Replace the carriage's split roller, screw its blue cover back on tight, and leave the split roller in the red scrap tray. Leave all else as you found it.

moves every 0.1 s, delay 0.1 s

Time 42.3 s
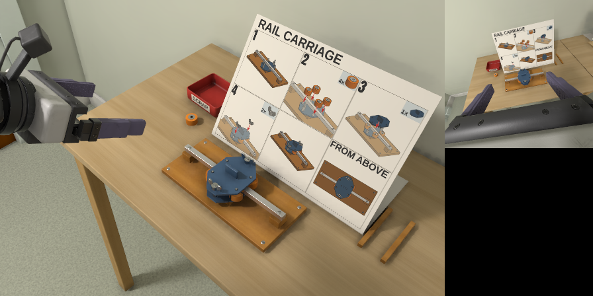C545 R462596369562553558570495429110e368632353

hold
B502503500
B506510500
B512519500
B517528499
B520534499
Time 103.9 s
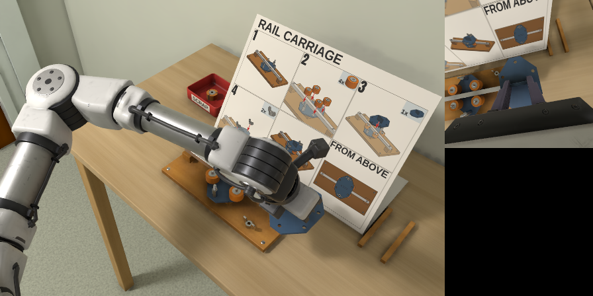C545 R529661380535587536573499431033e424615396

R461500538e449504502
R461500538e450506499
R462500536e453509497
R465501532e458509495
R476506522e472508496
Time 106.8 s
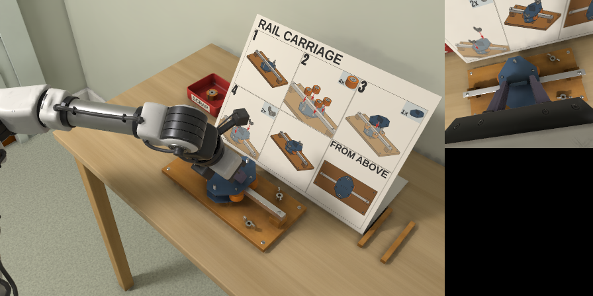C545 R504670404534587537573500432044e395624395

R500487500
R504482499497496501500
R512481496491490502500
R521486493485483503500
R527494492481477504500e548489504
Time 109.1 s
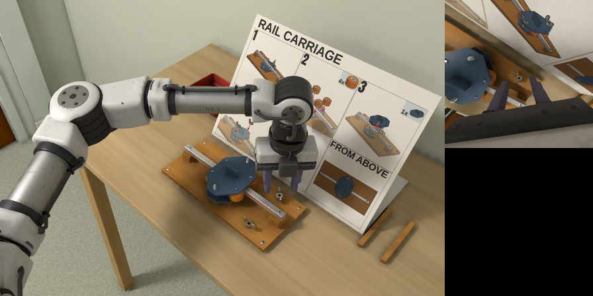C545 R528675396500600500600500504044e438624395

R500518500499501500500
R500515500
R500509500
hold
hold
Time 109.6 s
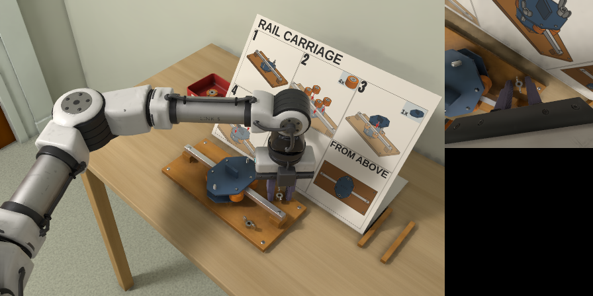C545 R528681396500600499600500504026e438627396

hold
R500500500500500500474
hold
hold
hold
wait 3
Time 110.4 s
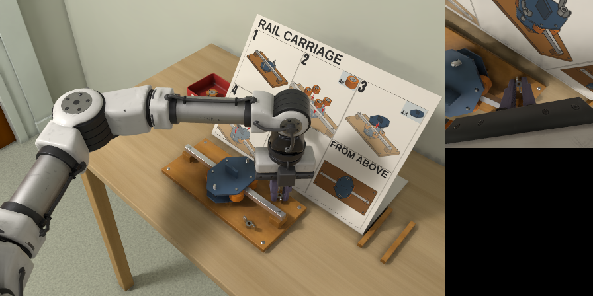C545 R528681396500600499600500504013e438627396

hold
R500489500500494500500
R500478500500486500500e499486498
R499466501500475500500e500477496
R497462502500465500500e499474495
R492469507500455500500e494479497
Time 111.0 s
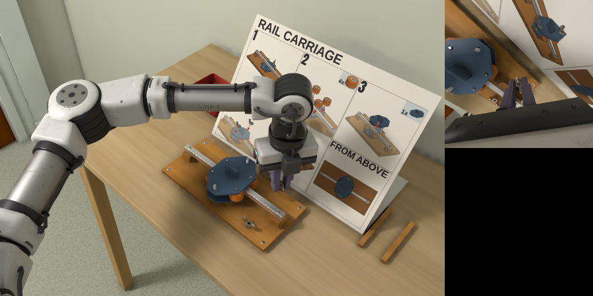C545 R528669397500600500593500537013e438619395

R487481513500448500500e488485499
R483493518500445500500e484490501
R481498519500445500500e482492501
R481500519499445500500e482492501
R481501519500445500500e483492500
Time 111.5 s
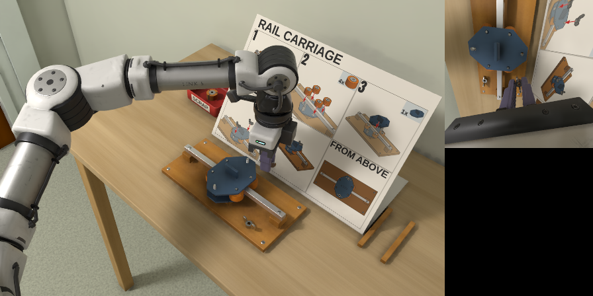C545 R519664405500600500522500598013e430613395

R481501519500446500500e484492500
R483502516500451500500e485495500
R488506512500466500500e490497500
R493512506500481500500e494501501
R498509502500492500500
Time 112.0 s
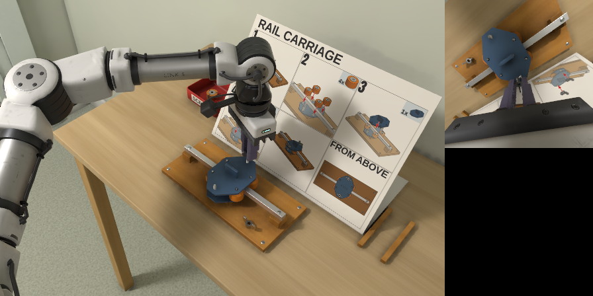C545 R512666412500600500452500588013e424611395

hold
R500500500
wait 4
R500503500
R500505501
R500507501
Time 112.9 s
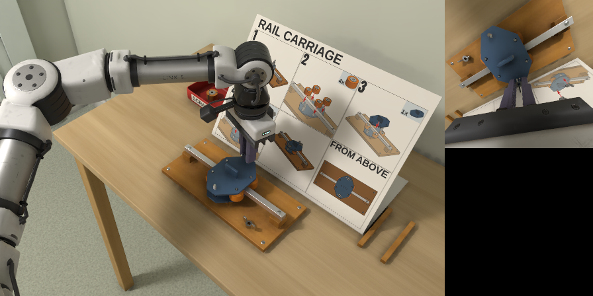C545 R512668413500600500450500587013e423612395

R500507500
hold
hold
R500502500500524500500
R500502501500548500500e500508502
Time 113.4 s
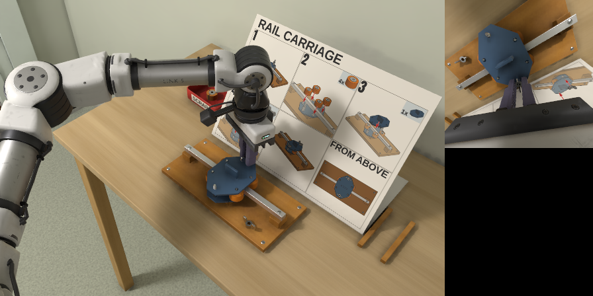C545 R512670413500600500453500588013e423614396

R500502501500559500500
R500502501500561501500e501509502
R500502500500561501500
R500502500501561500500e500507502
R500502501500561500500
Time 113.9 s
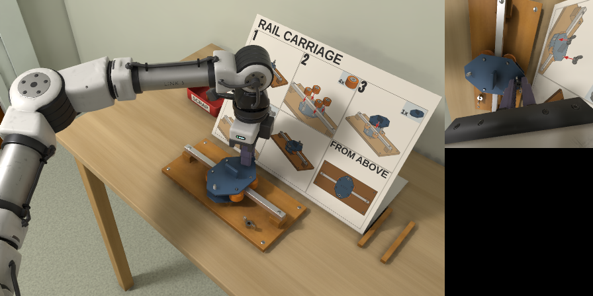C545 R512670413500600500554500584013e423618397

R500502501500561500500e500508502
R500502501500561500500
R500502501501561500500e499506501
R500502501501561500500
R500502501500557500500
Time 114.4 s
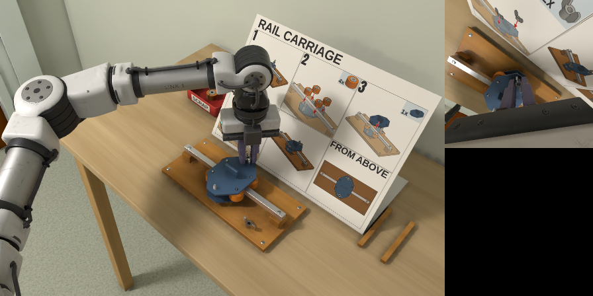C545 R512670413500600500600500491013e424622397

R500502501500536500500e501504501
R500502501500514500500
hold
hold
R500502501500501500525
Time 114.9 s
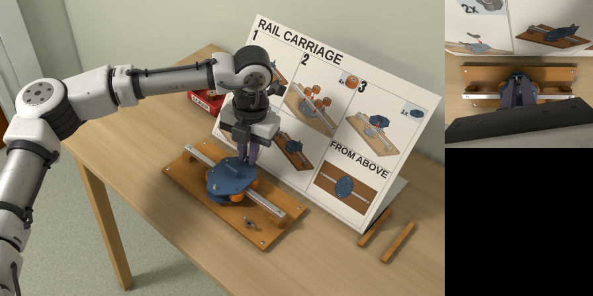C545 R512670413500600500587500450013e424623398

hold
hold
hold
hold
hold
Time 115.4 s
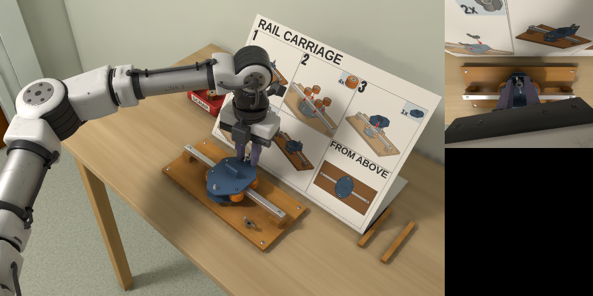C545 R512670413500600499586500450037e424623398

hold
hold
R501499501500496500500
R504494506500478500500
R507490512500458500500e509490497
R505492515500448500500e508489497
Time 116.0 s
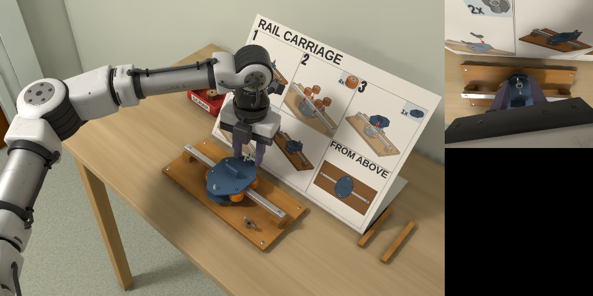C545 R513669414500600499595500469038e426622397

R502496516500446500500e505493498
R499500515500446500500e502496499
R497501513500446500500e500496499
R495500510500446500500e497495499
R495499508500446500500e496495499
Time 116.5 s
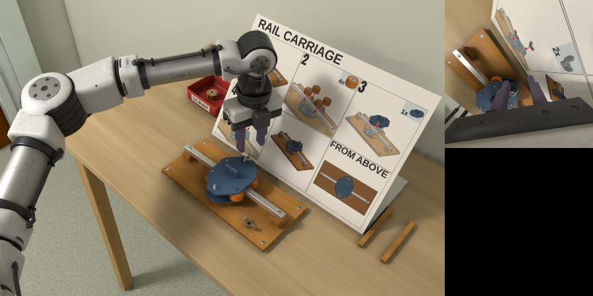C545 R513667422500600499579500562038e427619396

R495500505500446500500e496494499
R495501503500446500500e496494499
R496500502500446500500e497494499
R496500501500446500500e497494499
R496500499500446500500e495492498
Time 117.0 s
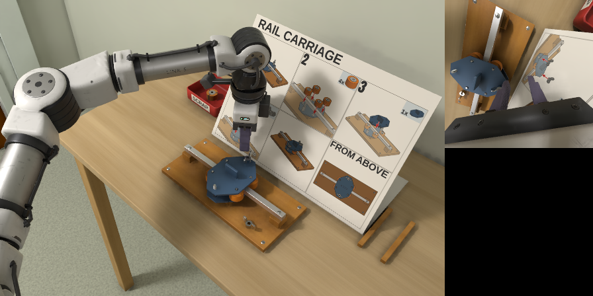C545 R510667424500600500493500600038e425615396

R498500497500449500500e496492498
R507500492500467500500
R515500486
R510501478
R498501473
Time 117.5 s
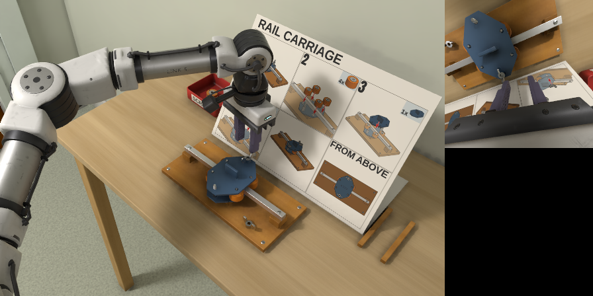C545 R513667420500600500438500579037e426613395

R483500477e477492499
R473500486
R473500501
R481500515
R496500524
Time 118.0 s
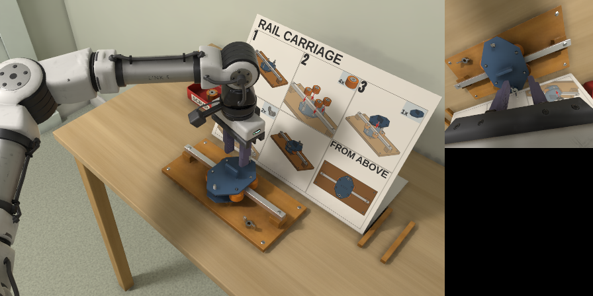C545 R504667414500600500439500579038e415612395

R509500527
R522500520e527503500
R528501509501499500500e530502499
R524501493e521499498
R514500481
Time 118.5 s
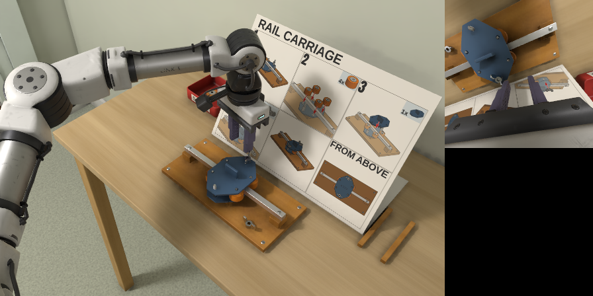C545 R511668422500600499438500579037e426613395

R499500475
R486500474
R476500484
R472500497e472495499
R479500512
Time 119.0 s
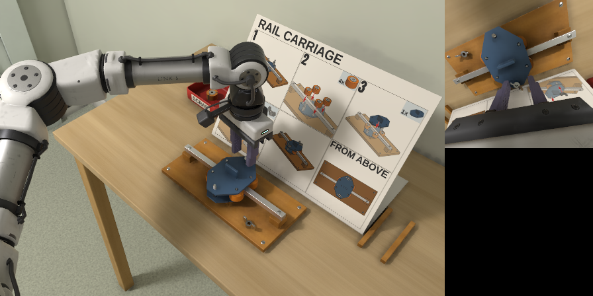C545 R507668412500600501438500579038e417612395

R490500523
R507500526
R520501523
R527501510
R526501497e525500498
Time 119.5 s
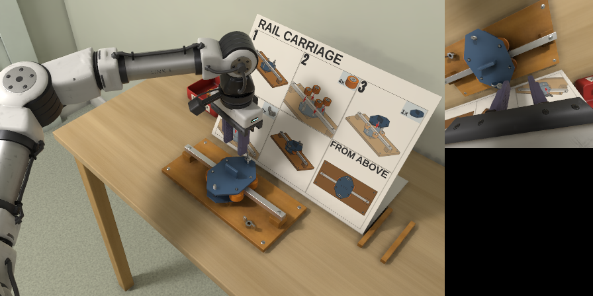C545 R508668423500600500438500579038e423614396

R516500483e511496498
R503499475e495494499
R487500475e480495500
R477500481e472495500
R473500494e473497500
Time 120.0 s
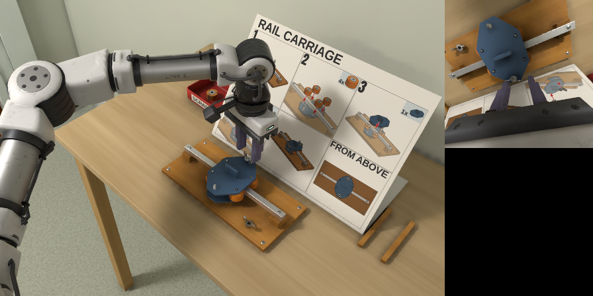C545 R510668414500600501438500579038e420612395

R477499509e480500500
R489500522e495504501
R503501527e511506502
R518501523e524505501
R527501513e530504500
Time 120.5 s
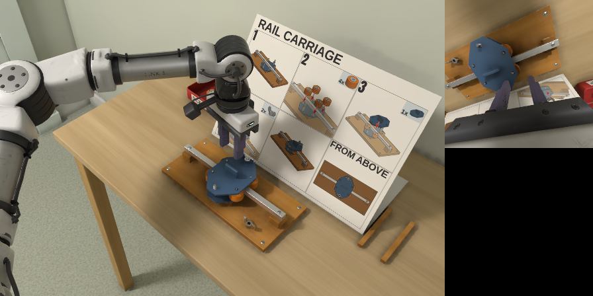C545 R504668420500600500439500579038e420613396

R526500499e525502499
R519500485e514499498
R504500476e497496499
R491500473e483495500
R478500480e473494500
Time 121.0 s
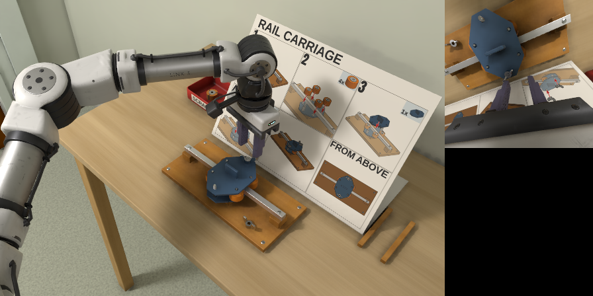C545 R512668416500600500438500579037e423612395

R475500489
R492501498
R512503501
R518506501
R513507501
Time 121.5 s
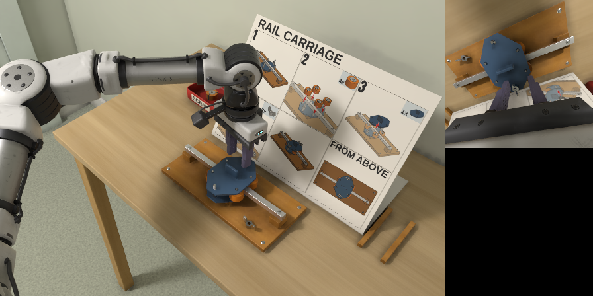C545 R509669413500600500438500579038e422613395

R506505500
hold
hold
hold
R500500500500500500462
hold
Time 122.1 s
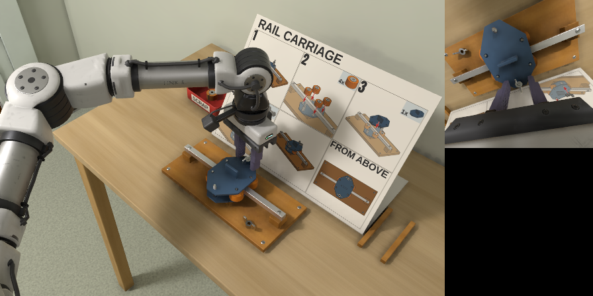C545 R512671413500600500438500579038e423614396

hold
hold
hold
hold
R500500501500504500500
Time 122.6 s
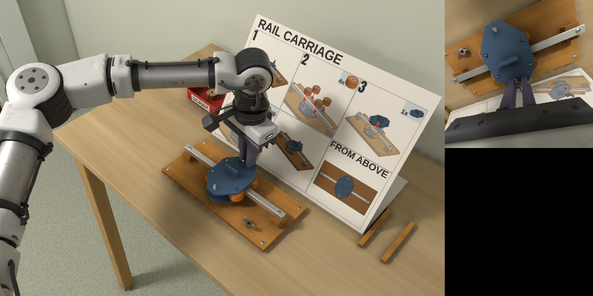C545 R512671413500600500438500579012e423614396

R500500501500522500500
R500500501500541500500e501506502
R500500500500551500500
R500500500500554500500e501507502
R500500500500554500500
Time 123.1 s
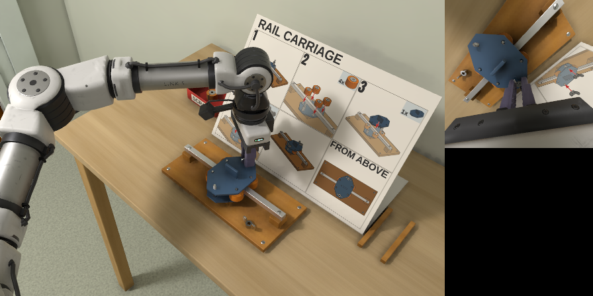C545 R512671413500600500493501600012e423617397

R500499501501554500500e500505501
R500499501501555500500
R500499501501555500500e500506501
R500499501500555500500
R500499501501552500500e500505501
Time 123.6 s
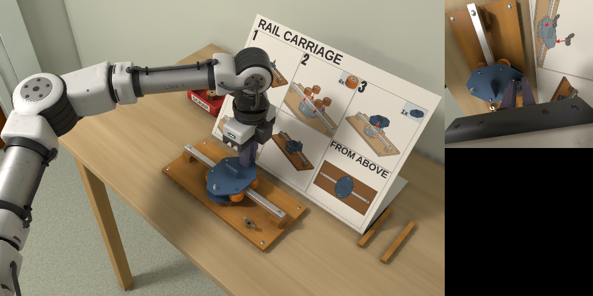C545 R512671413500600499578500563012e424621397

R500499501501535500500
hold
hold
hold
R500499501500503500517
hold
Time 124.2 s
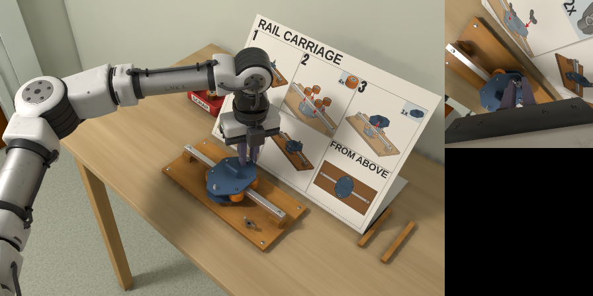C545 R512671413500600499595501530013e424622397

hold
hold
hold
hold
hold
hold
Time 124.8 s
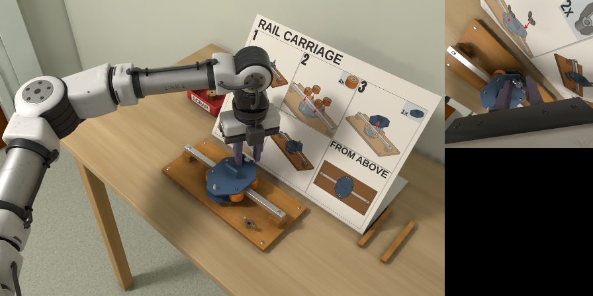C545 R512671413500600500596500528030e424622397

R500495499
R500487499
R500481491500497500500
R500481476500492500500e497486497
R499486461500487500500e496485497
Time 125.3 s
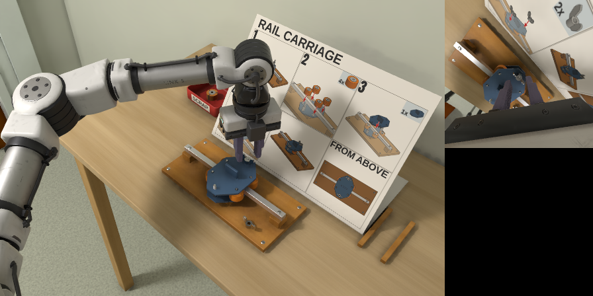C545 R512664408500600500595500532030e423618397

R499493451500483500500e496487497
R500499447500482500500
R500502446500481500500
R500509455499484500500
R499521471499490500500e502503501
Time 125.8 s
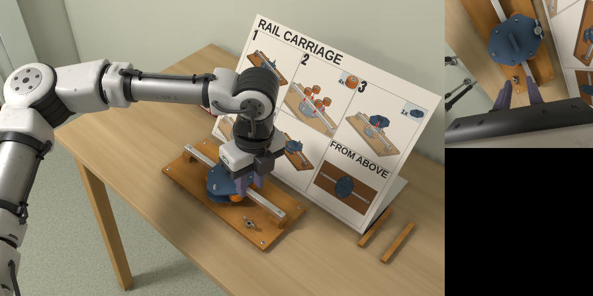C545 R512663382500600500580500560030e423614396

R500528487e501507502
R500525495
R500517499
R500508500
hold
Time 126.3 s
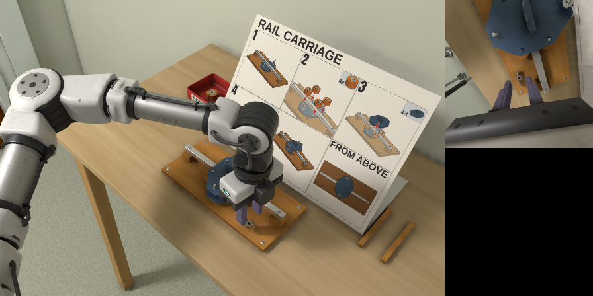C545 R512674379500600500578500562030e423617397

hold
hold
R500500500500499500500
hold
R500500500500500500500
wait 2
R500507500500499500500
R501514500500498500500
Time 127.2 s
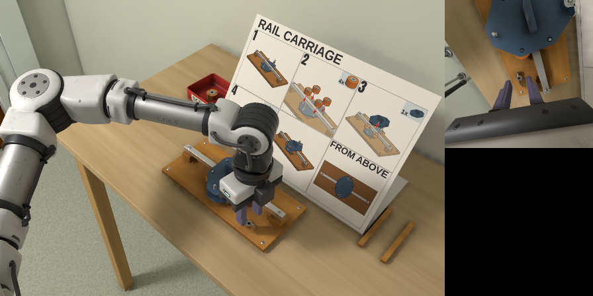C545 R512674379500600500578500563030e423618397

R501517500
R500515500
R500509499
R500503500
hold
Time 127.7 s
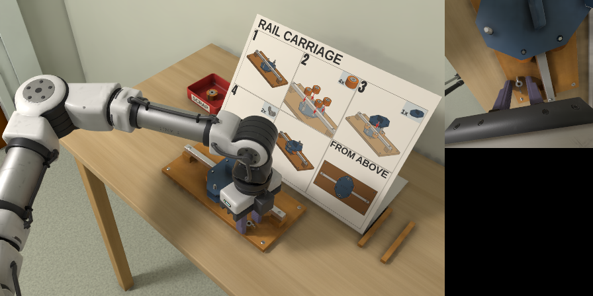C545 R512681379500600500577500564030e424621397

R500500500
R500500500500500500470
hold
hold
hold
hold
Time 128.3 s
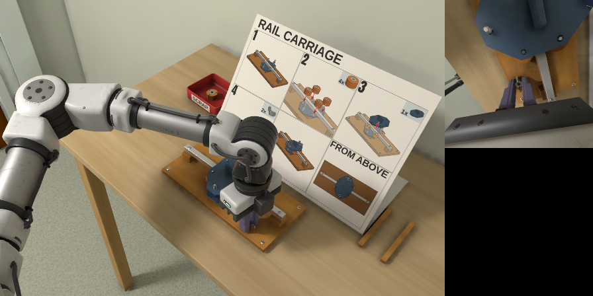C545 R512681379500600500577500564013e424621397

hold
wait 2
R500490500500496500500
R500479500500491500500e499485497
R500466501500483500500e498477495
R497461503500476500500e495475494
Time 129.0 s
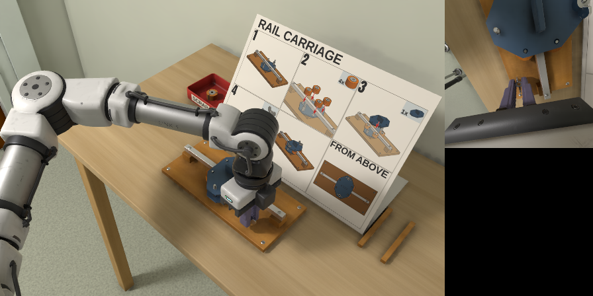C545 R512673379500600500568500574013e423616396

R484468514500465500500e483477494
R471481526500455500500e467482495
R464492533499452500500e460487495
R465499533499456500500e462490494
R475507523500469500500
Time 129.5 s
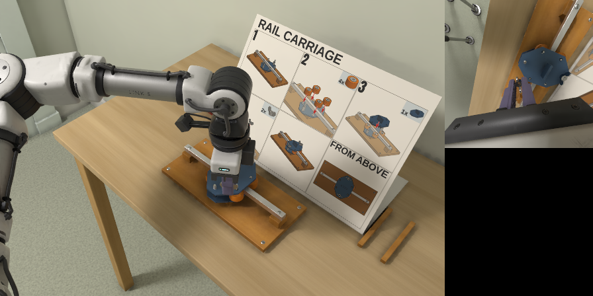C545 R498663392501600499499501600013e408607393

R487512511500484500500
R496509504
R499504501500499501500
hold
R500500500
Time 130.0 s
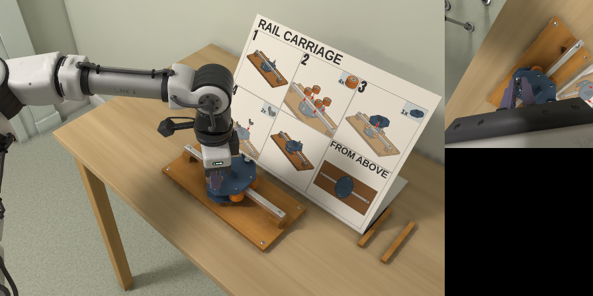C545 R495667394500600500485500599013e405608393

hold
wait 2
R500502500
R500505500
R500508500
R501508500
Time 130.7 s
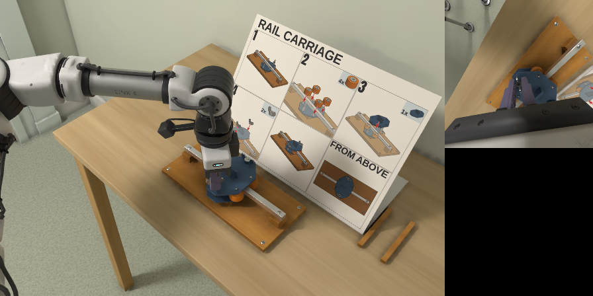C545 R495669395500600500485500599013e405609393

hold
hold
R500502501500524500500e499506502
R500502501500548500500
R501502501500559500500e499517505
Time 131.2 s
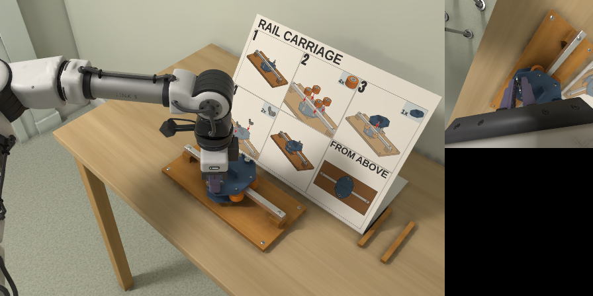C545 R495669394500600500518500598013e405612395

R501502501500561500500
R501502501500561500500e500515504
R501501501500561500500
R501501501500561500500e500512503
R501501501500561500500
